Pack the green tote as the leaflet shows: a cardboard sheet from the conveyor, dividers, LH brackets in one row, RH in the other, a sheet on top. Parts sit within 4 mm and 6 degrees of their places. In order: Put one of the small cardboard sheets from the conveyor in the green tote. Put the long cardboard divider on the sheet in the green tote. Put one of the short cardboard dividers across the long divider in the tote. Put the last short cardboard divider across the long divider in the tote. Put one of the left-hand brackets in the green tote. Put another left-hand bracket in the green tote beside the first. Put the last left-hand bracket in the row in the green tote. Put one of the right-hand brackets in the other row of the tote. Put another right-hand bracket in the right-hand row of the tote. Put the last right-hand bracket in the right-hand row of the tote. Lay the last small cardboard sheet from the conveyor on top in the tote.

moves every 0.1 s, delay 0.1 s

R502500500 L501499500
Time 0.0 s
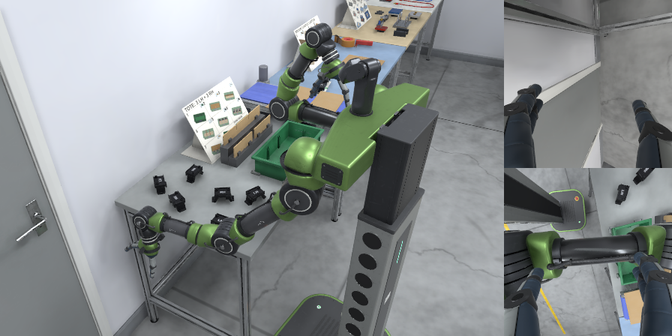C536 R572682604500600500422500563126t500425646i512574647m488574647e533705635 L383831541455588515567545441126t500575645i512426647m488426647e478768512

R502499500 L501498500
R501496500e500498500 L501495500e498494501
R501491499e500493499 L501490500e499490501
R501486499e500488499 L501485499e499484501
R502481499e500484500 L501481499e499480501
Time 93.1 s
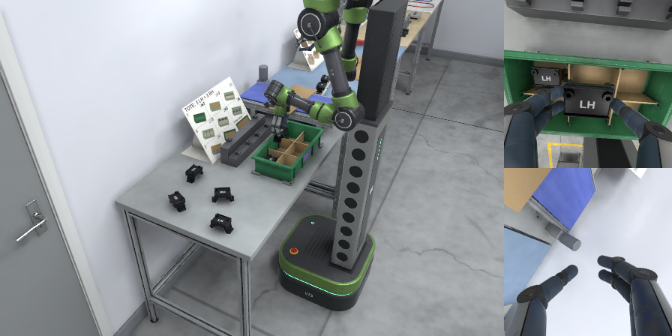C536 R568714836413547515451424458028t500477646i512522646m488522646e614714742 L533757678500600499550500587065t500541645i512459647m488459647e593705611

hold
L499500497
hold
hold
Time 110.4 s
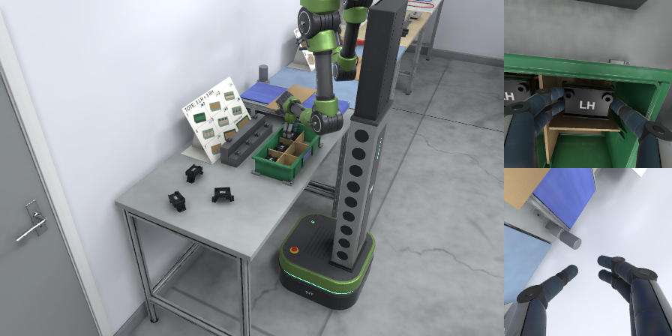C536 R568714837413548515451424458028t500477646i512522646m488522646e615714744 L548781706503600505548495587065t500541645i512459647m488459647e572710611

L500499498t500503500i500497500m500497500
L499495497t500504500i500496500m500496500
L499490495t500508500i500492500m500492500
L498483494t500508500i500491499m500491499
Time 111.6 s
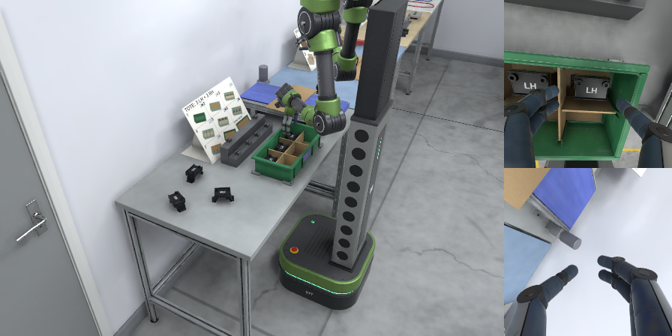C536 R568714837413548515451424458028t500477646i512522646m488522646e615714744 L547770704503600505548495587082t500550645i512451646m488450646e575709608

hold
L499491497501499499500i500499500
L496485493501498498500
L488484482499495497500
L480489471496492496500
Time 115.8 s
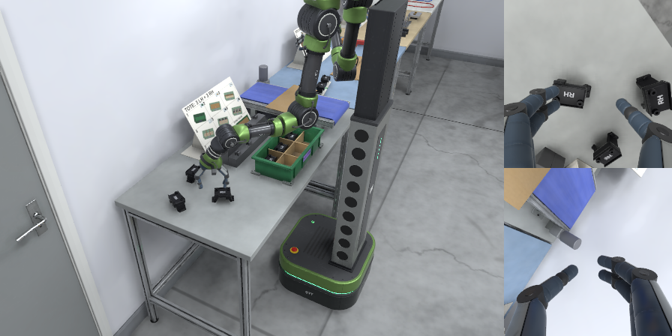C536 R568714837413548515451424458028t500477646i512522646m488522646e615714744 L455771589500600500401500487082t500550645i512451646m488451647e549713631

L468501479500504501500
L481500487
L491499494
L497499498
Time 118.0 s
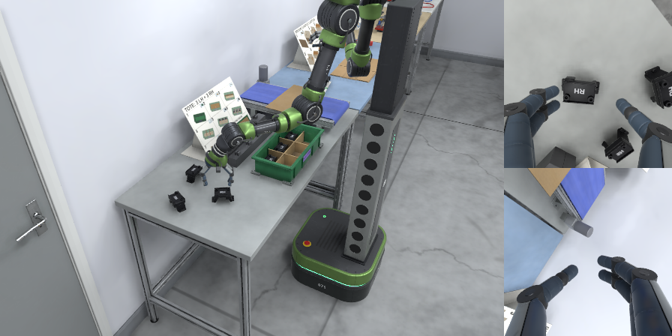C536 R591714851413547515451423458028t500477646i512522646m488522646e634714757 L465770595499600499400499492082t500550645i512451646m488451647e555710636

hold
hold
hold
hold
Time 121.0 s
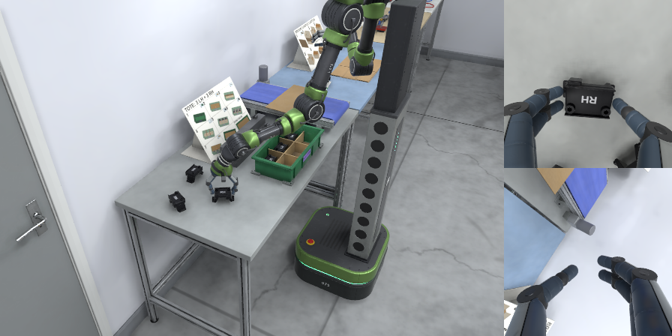C536 R592714852413548515451424458028t500477646i512522646m488522646e640714760 L467785598500600500400500493069t500544645i512457646m488458646e559709638

Lt500501500i500501500m500501500
Lt500495500i500504500m500504500
Lt500489499i500507500m500507500
Lt500485498i500510499m500511499
L500493500i500510499
L501482500t500486498i500512499m500512499
L503471502500503500500
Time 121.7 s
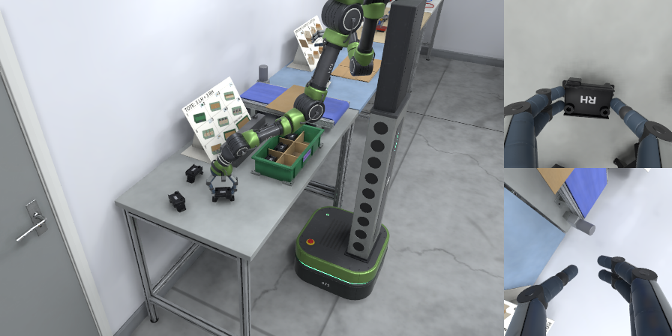C536 R592714852413548515451424458028t500477646i512522646m488522646e640714760 L467784598500600500400500493065t500541645i512459646m488459647e559709638

L507462506501509499500
L512460510501517499500
L517460514501524498500
L521464517501530498500
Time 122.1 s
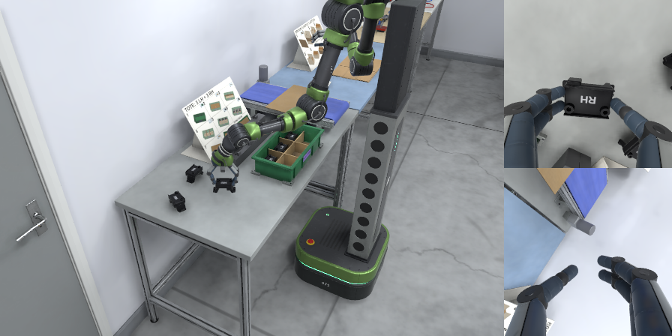C536 R592714852413548515451424458028t500477646i512522646m488522646e640714760 L469772600501600500400501505065t500541645i512459647m488459647e561710640

L523467518501534498500
L523470518501537499500
L524473519501539499500
L524476519501540500500
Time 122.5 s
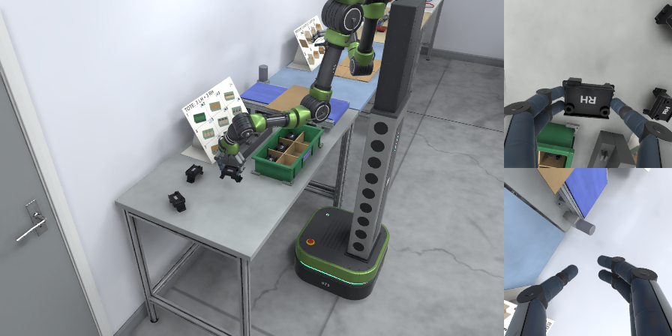C536 R592714852413548515451424458028t500477646i512522646m488522646e640714760 L476761606502600500410502543065t500541645i512459647m488459647e565711641

L524479519501539500500
L524482519501537501500
L524485519501535501500
L524487519500532502500
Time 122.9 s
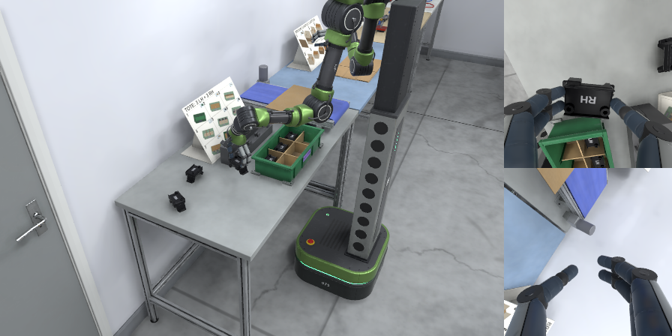C536 R592714852413548515451424458028t500477646i512522646m488522646e640714760 L485754613501600499441501581065t500541645i512459647m488459647e569712643

L524489519497529504500
L525491520494527506500
L525493520491526508500
L526495520487529510500
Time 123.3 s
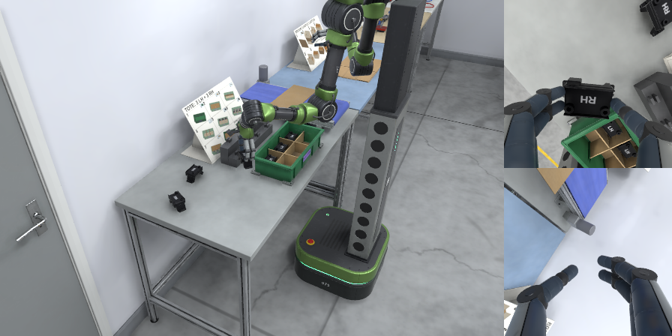C536 R592714852413548515451424458028t500477646i512522646m488522646e640714760 L493751620493600493471504596065t500541645i512459647m488459647e576714647

L526497520484533513500
L525498519481537514500
L523498517480540514500
L520499515479543513500
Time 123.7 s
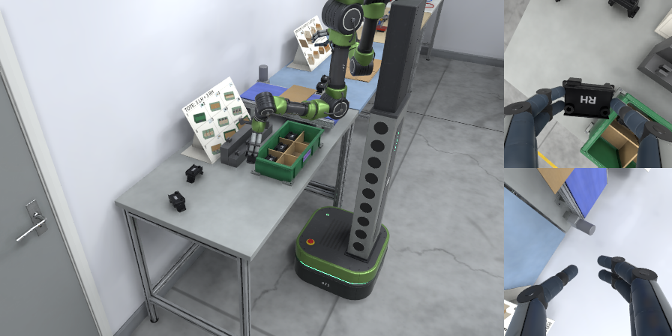C536 R593714852413548515451424458028t500477646i512522646m488522646e640714760 L500750625475595481504520598065t500541645i512459647m488459647e587714654

L518499513480544511500
L515500511481545508500
L513501509481546506500
L512501508482546504500
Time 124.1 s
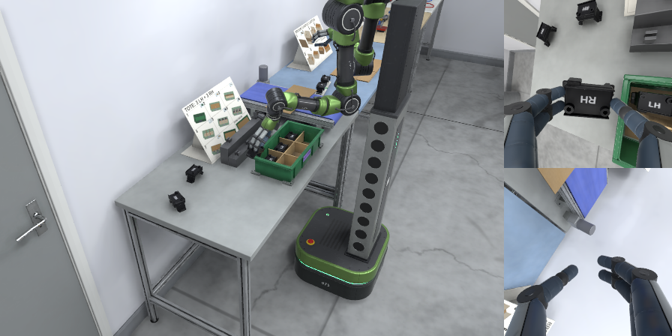C536 R593714852413548515451424458028t500477646i512522646m488522646e640714760 L505750630452585479546544577065t500541645i512459647m488459647e600713659

L511501508483547503500
L510501507484547501500
L509501506484548500500
L510501506485548498500
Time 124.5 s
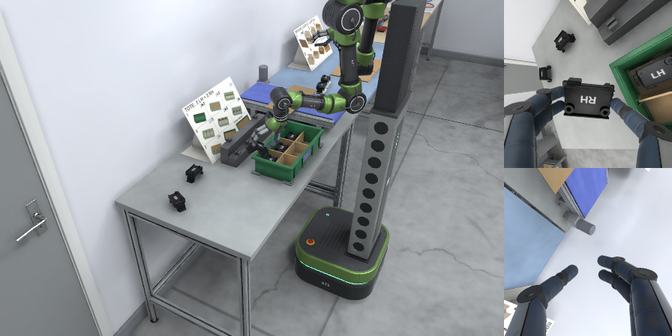C536 R593714852413548515451424458028t500477646i512522646m488522646e640714760 L508750633441580492575558532065t500541645i512459647m488459647e607712661

L510500507485548496500
L511499508486548495500
L512498508487547493500
L514498509487547491500
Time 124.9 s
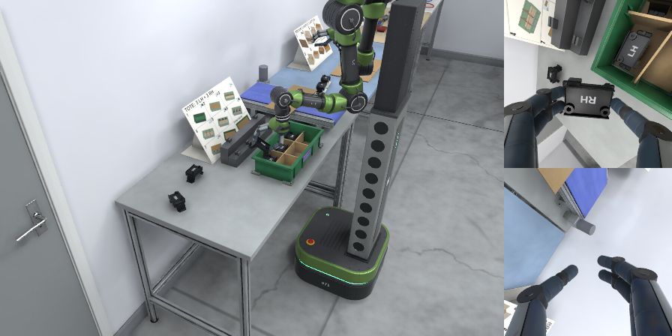C536 R593714852413548515451424458028t500477646i512522646m488522646e640714760 L512750636447584513578554470065t500541645i512459647m488459647e608711661

L515498510487547490500
L517498511487547489500
L518498512488547488500
L519499514488547486500
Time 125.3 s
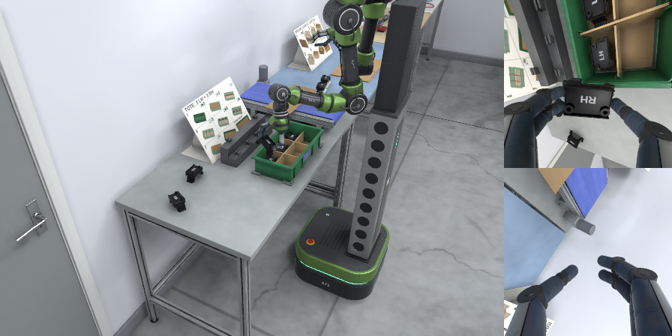C536 R593714852413548515451424458028t500477646i512522646m488522646e640714760 L517750639465591523558540429065t500541645i512459647m488459647e608712659

L520500517488546485500
L520501518489544484500
L521501519491541484500
L520502519493538485500
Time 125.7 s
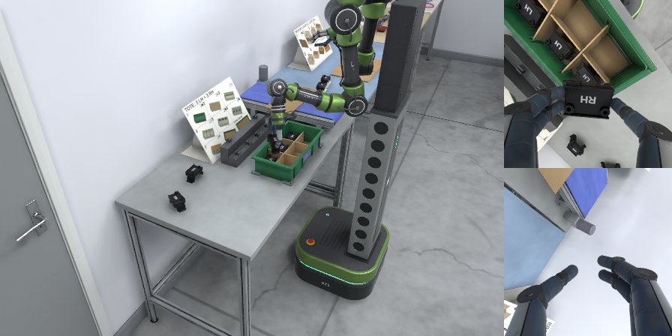C536 R593714852413548515451424458028t500477646i512522646m488522646e640714760 L525750646498598519512520403065t500541645i512459647m488459647e608712653

L520503519495536485500
L520504519496532486500
L520505519497528488500
L521505519498521493500
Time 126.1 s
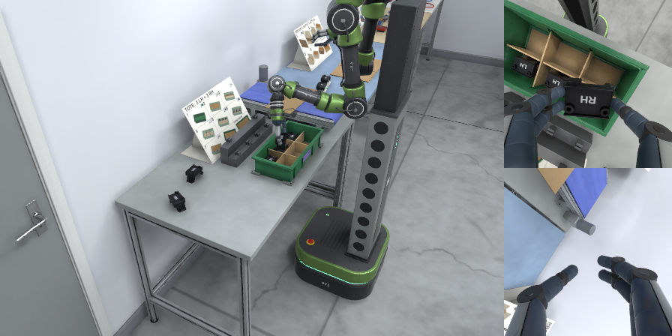C536 R593714852413548515451424458028t500477646i512522646m488522646e640714760 L532751652518598511480514403065t500541645i512459647m488459647e608712650

L523505519498513499500
L526504519498505505500
L528504519498500509500
L528504518499498511500
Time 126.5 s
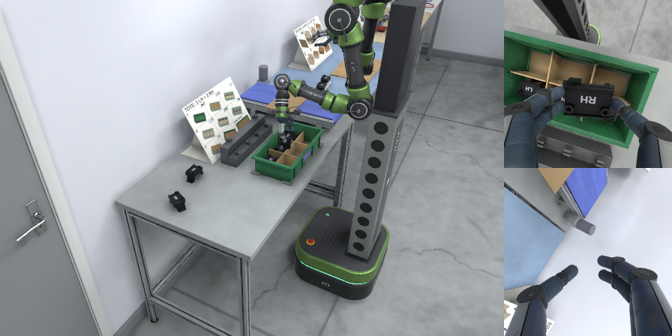C536 R592714852413548515451424458028t500477646i512522646m488522646e640714760 L539753659520598504466511407065t500541645i512459647m488459647e613710644

L526505517500499511500
L524505516500502509500
L521505515500505507500
L518504513500507506500
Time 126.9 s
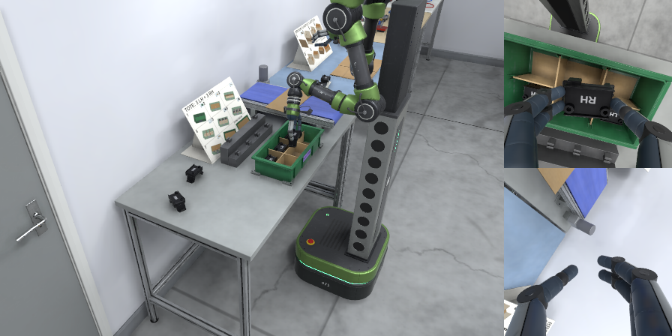C536 R593714852413547515451424458028t500477646i512522646m488522646e640714760 L549755665507600503464505407065t500541645i512459647m488459647e619704627

L515504511500509505500
L511503509499509504500
L509502506498509503500
L506501504498507503500
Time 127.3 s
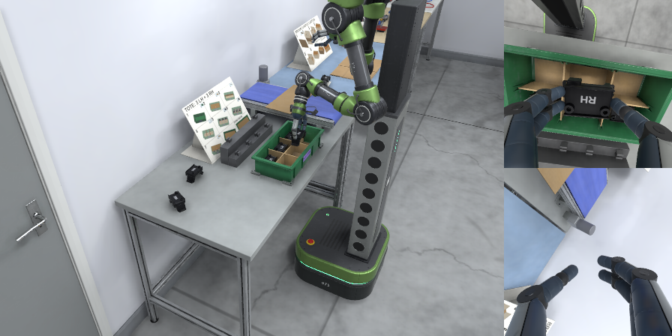C536 R593714852413548515451424458028t500477646i512522646m488522646e640714760 L553756669502600501455502411065t500541645i512459647m488459647e616703619

hold
hold
hold
hold
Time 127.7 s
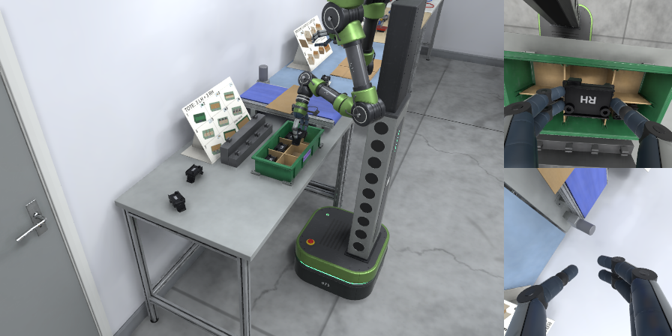C536 R593714852413548515451424458028t500477646i512522646m488522646e640714760 L554756669500600500451500413065t500541645i512459647m488459647e613702615

L500510499
L500520498
L500533498501500499500
L500540498
L500543498
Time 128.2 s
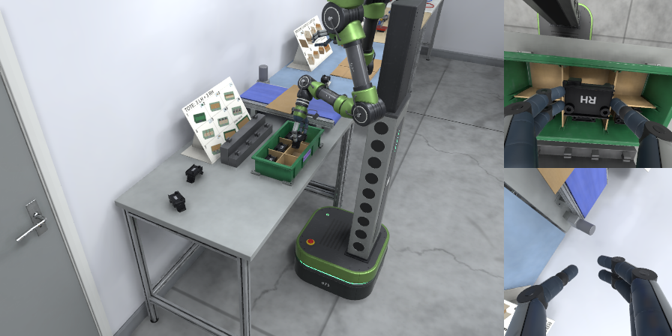C536 R593714852413548515451424458028t500477646i512522646m488522646e640714760 L553764669501600500451500413065t500541645i512459647m488459647e614702616

L501541499
L501533499
L501525499
L500518499
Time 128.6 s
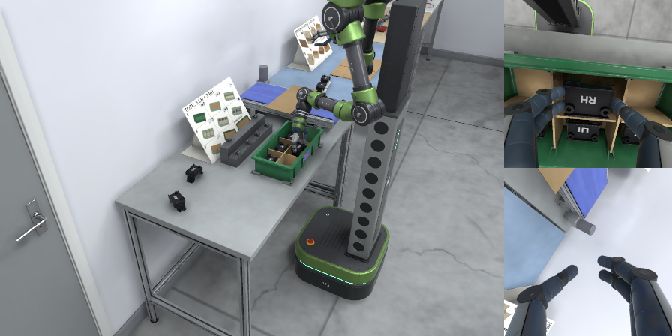C536 R593714852413548515451424458028t500477646i512522646m488522646e640714760 L554776669501600500451501413065t500541645i512459647m488459647e613703617

L500514499
L500509500
hold
hold
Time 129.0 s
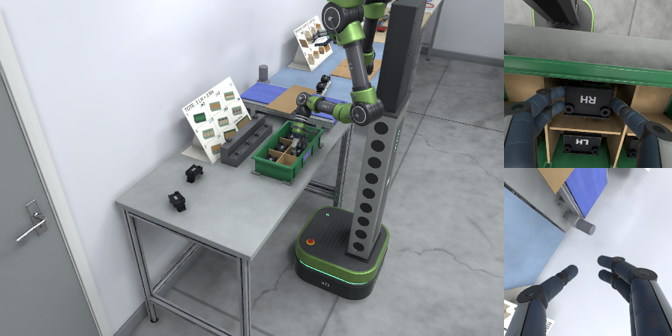C536 R593714852413548515451424458028t500477646i512522646m488522646e640714760 L553782669501600500451501413065t500541645i512459647m488459647e612703618

L501500499
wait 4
L500500499
hold
hold
hold
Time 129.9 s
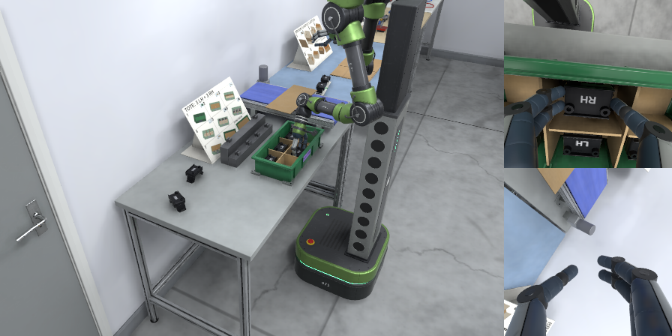C536 R593714852413548515451424458028t500477646i512522646m488522646e640714760 L554782669501600501451501413065t500541645i512459647m488459647e613703618

L500500499t500493499i500506499m500506499
L500501499t500501500i500501500m500501500
L500500499t500501500i500498500m500498500
L500498500t500502500i500497500m500497500
L500494500t500503500i500496500m500496500
L500490500t500507500i500493500m500493500
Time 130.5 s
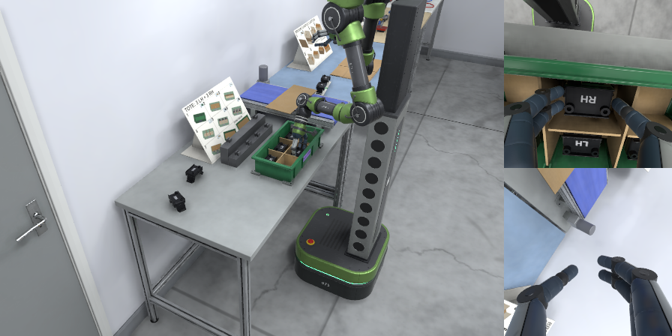C536 R593714852413548515451424458028t500477646i512522646m488522646e640714760 L553782669501600501451501413069t500544645i512457647m488457647e613703618

L500484499t500506500i500495500m500495500
L501478499
L501475499t500501500
L500476499
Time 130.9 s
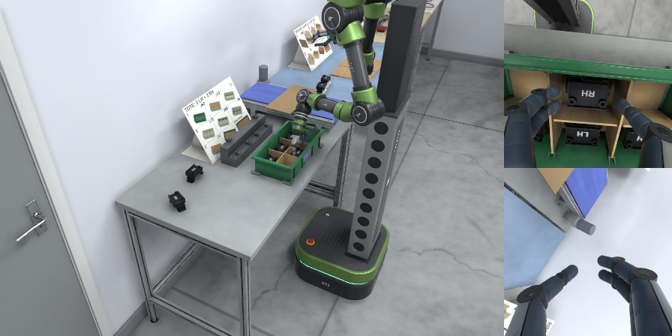C536 R593714852413547515451424458028t500477646i512522646m488522646e640714760 L553775669501600501451501413080t500550645i512452647m488452647e614703617

L500484499
hold
hold
hold
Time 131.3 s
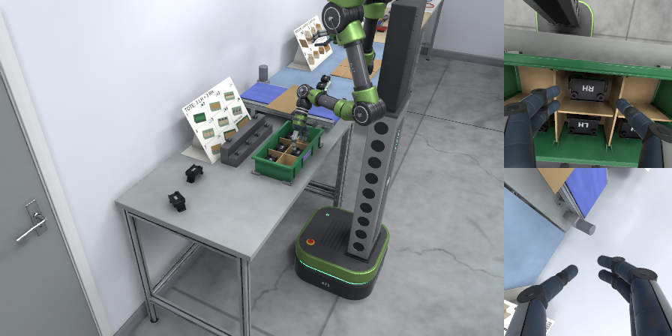C536 R593714852413547515451424458028t500477646i512522646m488522646e640714760 L553771669501600501451501413080t500550645i512452647m488452647e614702616

hold
L497489500i500499500m500499500
L490480502
L471474507
L452474512
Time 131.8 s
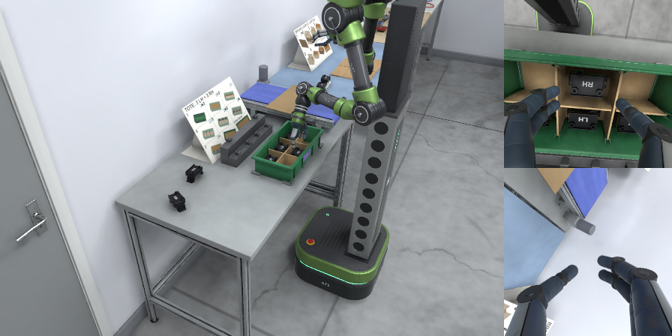C536 R593714852413547515451424458028t500477646i512522646m488522646e640714760 L550766670501600501451501413081t500550645i512451647m488451647e614703620

L436478516
L428482517
L424488518499500501500
L423492518
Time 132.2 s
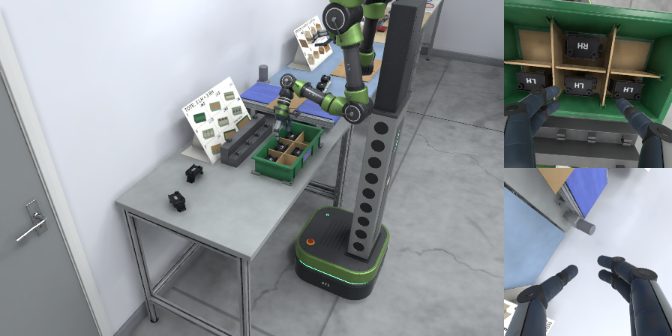C536 R593714852413548515451424458028t500477646i512522646m488522646e640714760 L527760676501600501451501413081t500550645i512451647m488451647e604712639

L423496518
L423498518
L423499518
L423501518
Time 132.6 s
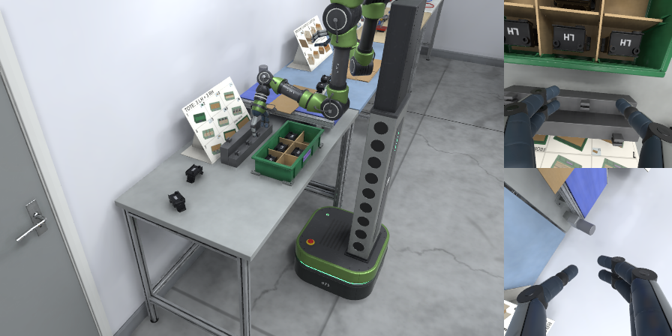C536 R593714852413548515451424458028t500477646i512522646m488522646e640714760 L501759683501600500451501413081t500550645i512451647m488451647e583714655

L424504518
L426507517
L433509516
L443511514
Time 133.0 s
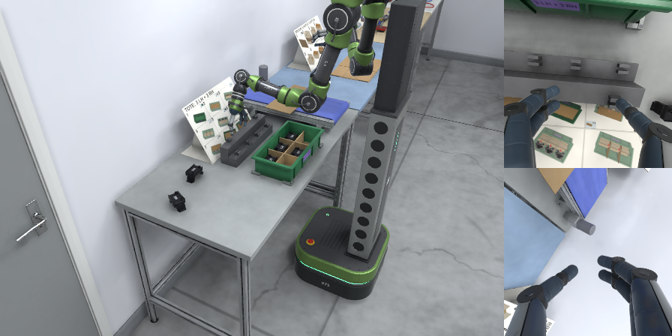C536 R592714852413548515451424458028t500477646i512522646m488522646e640714760 L478761689501600500451500413081t500550645i512451647m488451647e566712663

L457510510
L470507507
L484504503
hold
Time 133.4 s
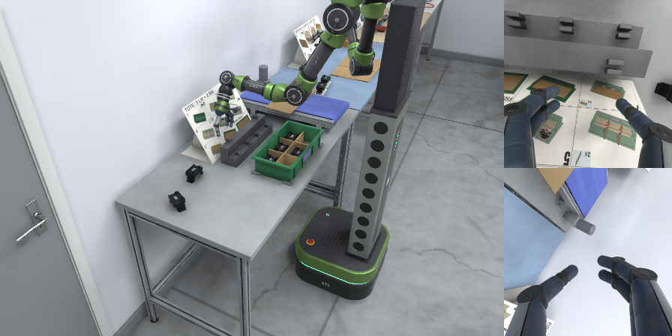C536 R592714852413548515451424458028t500477646i512522646m488522646e640714760 L463764693501600500451500413081t500550645i512451647m488451647e549705670

hold
hold
hold
hold
B500503500
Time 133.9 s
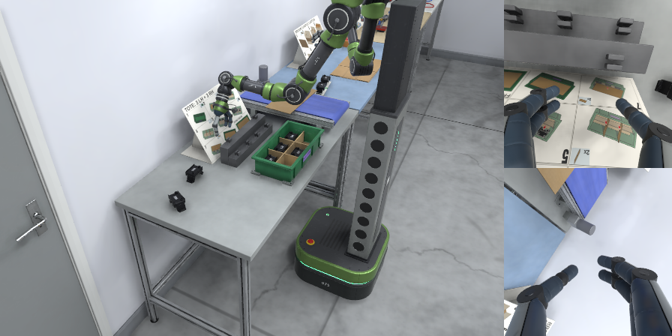C536 R593714852413548515451424458028t500477646i512522646m488522646e640714760 L462764693500600500451500413081t500550645i512451647m488451647e549705671

B500512500
B500524500
B500536500
B500546499
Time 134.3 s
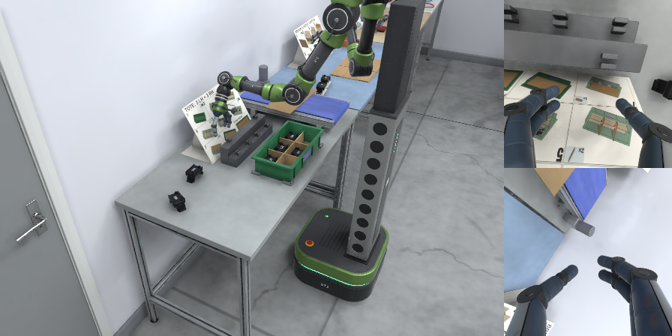C536 R590715848413547515451423458028t500477646i512522646m488522646e635714752 L460764688500600499451499413081t500550645i512451647m488451647e544705662

L498501495 B500554499
B500559500
B499561500
B499560499
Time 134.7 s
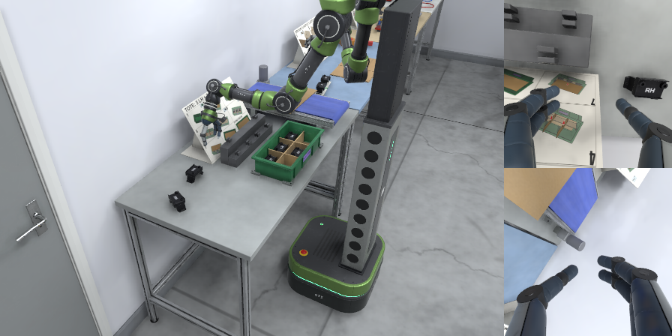C536 R579714828413548515451424458028t500477646i512522646m488522646e626714736 L448765669500600500451500413081t500550645i512451647m488451647e535705647

B500557499
B500550499
B500542500
B500532500
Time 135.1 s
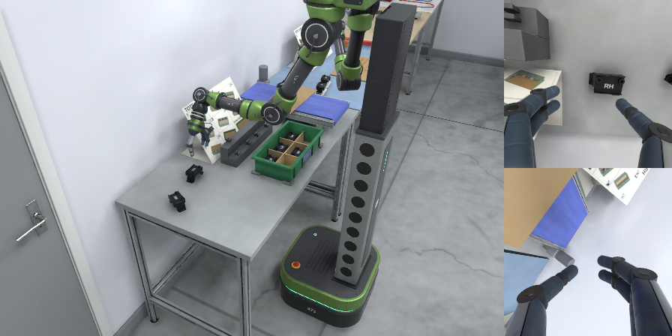C536 R567714806413548516451424458028t500477646i512522646m488522646e614714715 L436765648500600500450500413081t500550645i512451647m488451647e523705626

B500520500
hold
hold
hold
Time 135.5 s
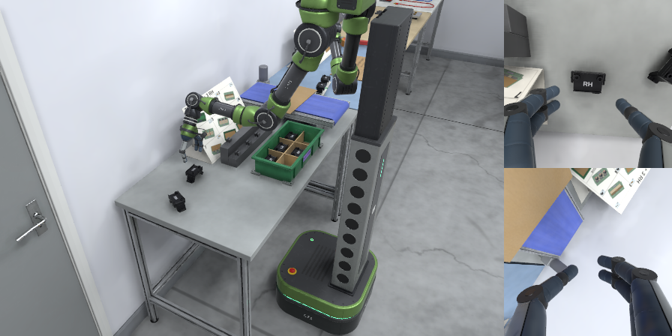C536 R562714798414548516450424458028t500477646i512522646m488522646e609714707 L431765639501600500451501413081t500550645i512451647m488451647e518705617

hold
hold
hold
hold
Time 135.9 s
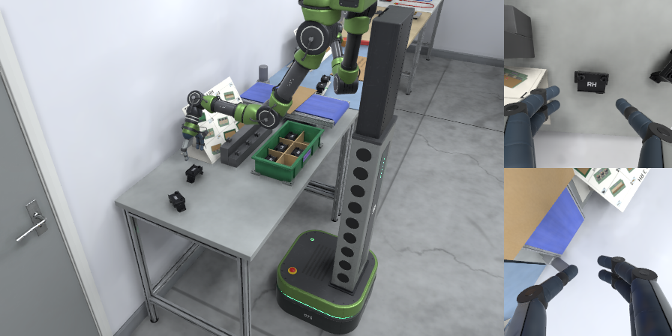C536 R563714800413547515451424458028t500477646i512522646m488522646e609714707 L432764641500600500450500413081t500550645i512451647m488451647e518705618

hold
hold
hold
hold
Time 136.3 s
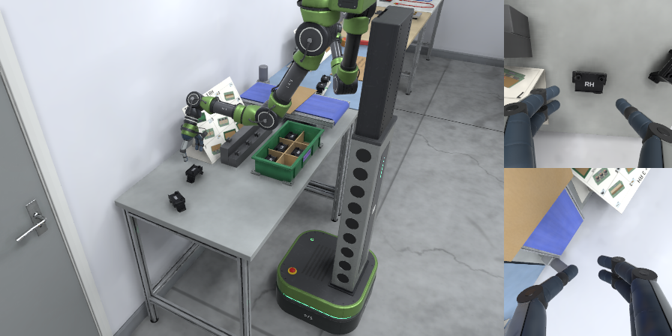C536 R562714799413548516451424458028t500477646i512522646m488522646e609714707 L432764640500600500451500413081t500550645i512451647m488451647e518705618

hold
hold
L500509497
L500519497500499500500
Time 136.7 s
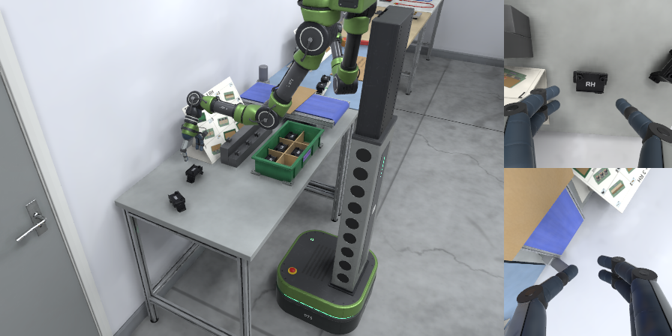C536 R563714799413548516451424458028t500477646i512522646m488522646e609714707 L432764640500600500450500413081t500550645i512451647m488451647e518705618

L500531496
L500537496500498500500
L500538496
L500535497
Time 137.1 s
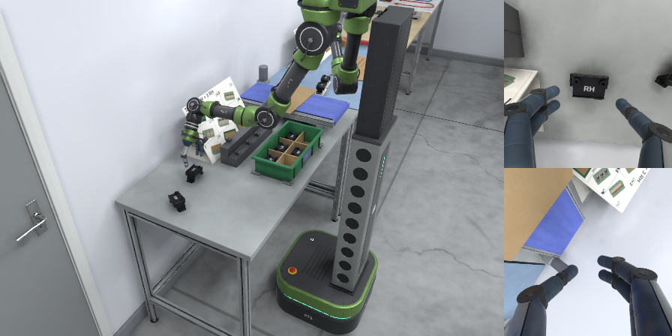C536 R563714799413548516451424458028t500477646i512522646m488522646e609714707 L432773639501600500452500413081t500550645i512451647m488451647e517704618

L501528498
L501522498
L501513499
hold
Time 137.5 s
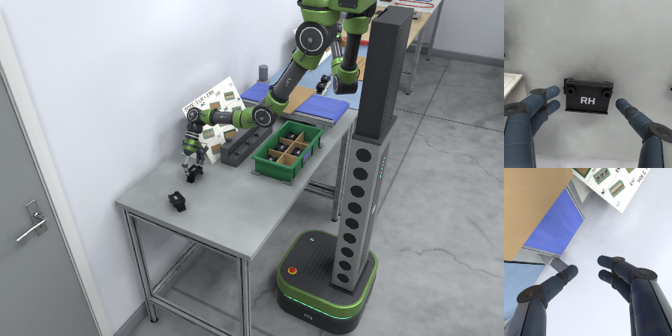C536 R563714799413548516451424458028t500477646i512522646m488522646e609714707 L431785639501600500452500412081t500550645i512451647m488451647e514703619

hold
L501499499
hold
hold
Lt500494500i500505500m500505500
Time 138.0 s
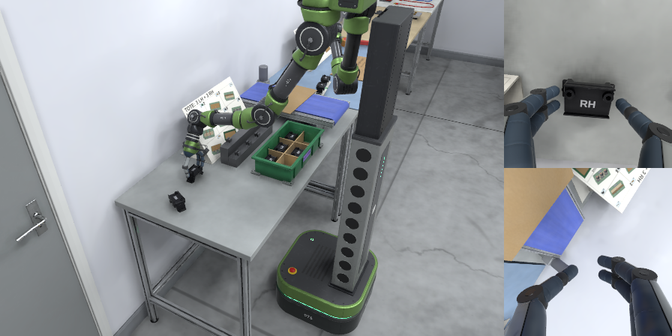C536 R563714799413548516451424458028t500477646i512522646m488522646e609714707 L431785639500600500452500412081t500550645i512451647m488451647e514703619

hold
Lt500494500i500505500
Lt500494500i500505500m500505500
Lt500495500i500505500m500505500
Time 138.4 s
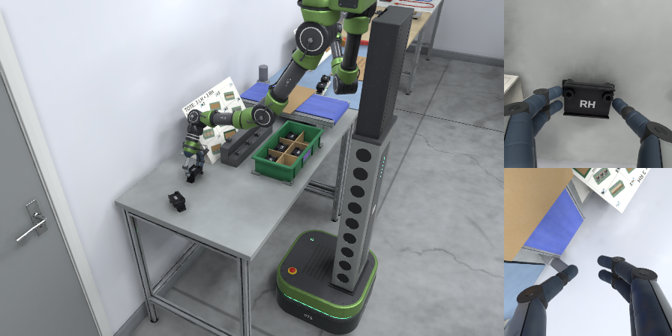C536 R563714799413548516451424458028t500477646i512522646m488522646e609714707 L431785639500600500452500412069t500543645i512457647m488456647e514703619

Lt500495500i500505500m500505500
Lt500497500i500502500m500502500
Lt500492500i500505500m500505500
Lt500487498i500509499m500509499
Lt500486498i500511499m500511499
L501494499t500486498i500512499m500512499
L501483499
L505469500500498501500
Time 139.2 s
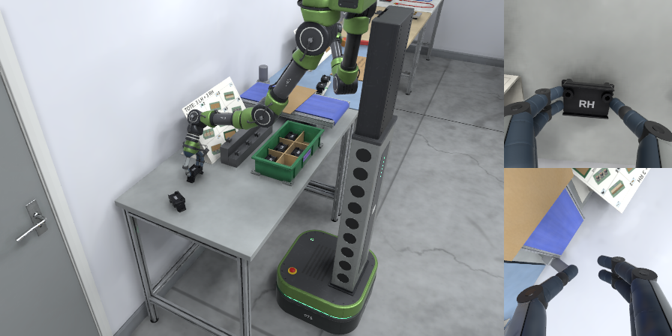C536 R563714799413548516451424458028t500477646i512522646m488522646e609714707 L431785639501600500452500412065t500540645i512458647m488458647e514703619

L513457500499494500500
L525451500500489500500
L535448501501486501500
L543452501503483503500
